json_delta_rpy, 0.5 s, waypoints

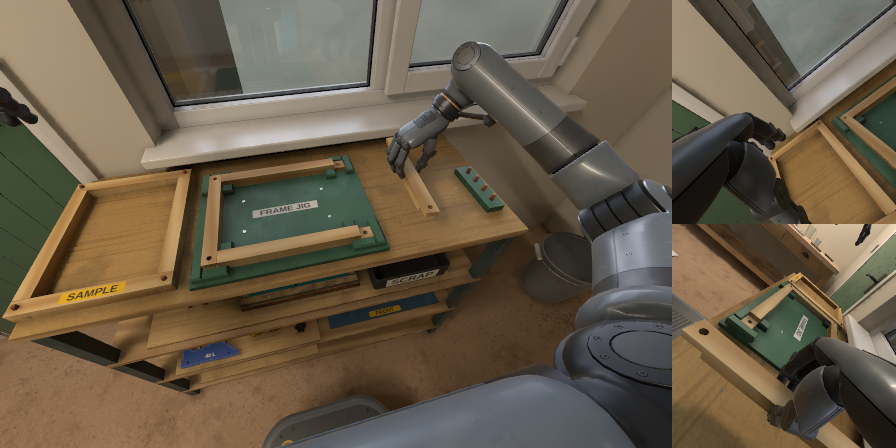R 575 -312 86, 0 -1 -100, 0 100 -1, 24, tips 17 26 123, 25 67 124, 6 67 125, -14 65 121. L 511 327 305, 0 0 -100, -100 0 0, 96, tips 17 13 122, 29 -106 123, 6 -107 125, -18 -107 121. Base. Head -14 50. Camera 125 -18 488, 62 -15 -77, -24 -97 0

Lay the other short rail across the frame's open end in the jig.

{"right": {"position": {"x": 9.3, "y": 105.7, "z": -1.3}, "rotation": {"roll": 0.2, "pitch": 0.1, "yaw": 1.0}, "grip": 0.10, "thumb": {"thumb_x": 1.8, "thumb_y": 22.9, "thumb_z": -7.4}, "index": {"index_x": -1.0, "index_y": -13.3, "index_z": -3.9}, "middle": {"middle_x": 0.0, "middle_y": -5.5, "middle_z": -2.1}, "ring": {"ring_x": 0.0, "ring_y": -3.4, "ring_z": -0.9}}, "left": {"position": {"x": -0.2, "y": -0.2, "z": 0.0}, "rotation": {"roll": 0.0, "pitch": -0.1, "yaw": 0.0}}}
